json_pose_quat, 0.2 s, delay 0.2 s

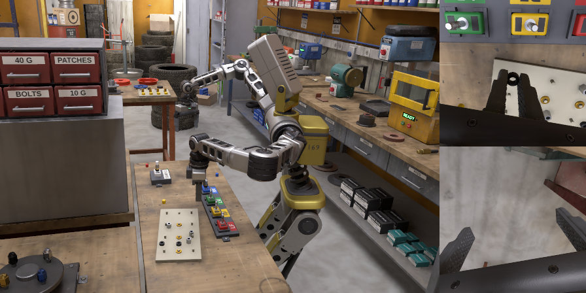R 478 -355 132, 0 0 -100, 75 66 0, 110. L 375 276 81, 0 0 -100, -5 100 0, 15. Base. Camera 307 1503 757, 0 -93 -36, -100 -1 4
{"right": {"position": [0.478, -0.355, 0.132], "rotation": [0.001, 0.411, 0.912, 0.001], "gripper": 0.110}, "left": {"position": [0.375, 0.276, 0.081], "rotation": [0.002, -0.024, 1.000, -0.001], "gripper": 0.015}, "base": [0.000, 0.000, 0.000]}

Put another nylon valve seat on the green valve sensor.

{"left": {"position": [0.340, 0.205, 0.111], "rotation": [0.000, -0.024, 1.000, -0.002], "gripper": 0.000}}
